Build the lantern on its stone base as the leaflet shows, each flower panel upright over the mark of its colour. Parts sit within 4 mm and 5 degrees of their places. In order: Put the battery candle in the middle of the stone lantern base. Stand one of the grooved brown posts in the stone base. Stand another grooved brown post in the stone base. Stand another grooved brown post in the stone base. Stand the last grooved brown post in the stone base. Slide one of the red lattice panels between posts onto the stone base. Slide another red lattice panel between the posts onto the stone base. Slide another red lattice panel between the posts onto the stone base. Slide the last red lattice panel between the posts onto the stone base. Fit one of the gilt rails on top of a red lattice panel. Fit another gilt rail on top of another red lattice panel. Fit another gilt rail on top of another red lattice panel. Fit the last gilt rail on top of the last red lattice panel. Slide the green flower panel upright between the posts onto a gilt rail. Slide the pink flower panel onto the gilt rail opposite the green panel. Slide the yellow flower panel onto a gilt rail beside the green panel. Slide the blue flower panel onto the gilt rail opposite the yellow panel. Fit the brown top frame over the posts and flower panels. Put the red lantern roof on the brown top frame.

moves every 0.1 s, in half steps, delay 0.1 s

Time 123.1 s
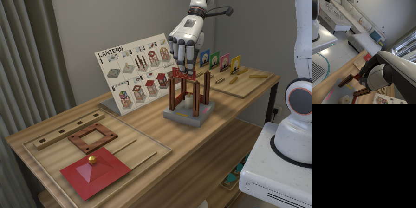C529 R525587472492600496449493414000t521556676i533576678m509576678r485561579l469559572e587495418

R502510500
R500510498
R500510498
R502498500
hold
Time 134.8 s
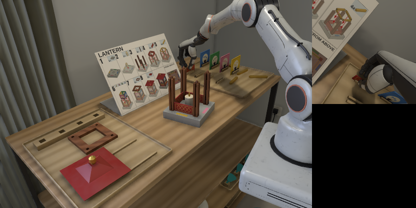C529 R538631594498600507429493571017t521547677i534586678m509586678r486557594l469555585e584539472

R502506498500500500500
hold
hold
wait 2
Rt500505500i500494500m500495500
hold
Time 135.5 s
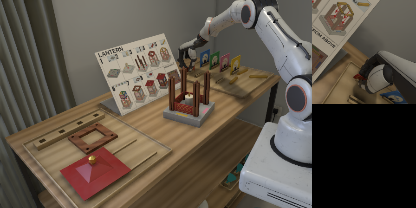C529 R539632595498600507429493571017t521547677i534586678m509586678r486557594l469555585e585540473

Rt500505500i500494500m500495500
Rt500505500i499494500m500495500
Rt500504500i500494500m500495500
Rt500504500i500494500m500495500
Rt500503499i500497499m500499499
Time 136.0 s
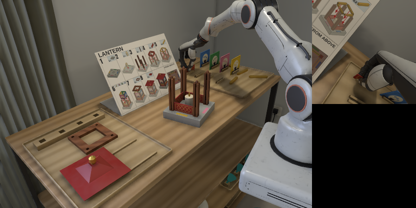C529 R539632595498600507429493571002t522554677i534577679m509578678r486557594l469555585e585540473

Rt501510497i498495498m500497498r500500497l501501497
Rt501516494i497493496m499494496r500500496l501501496
Rt502517493i497491496m499493496r500500496
R500490496t502517494i498490496m499492496r500500496l501501496
R500478498r500500496
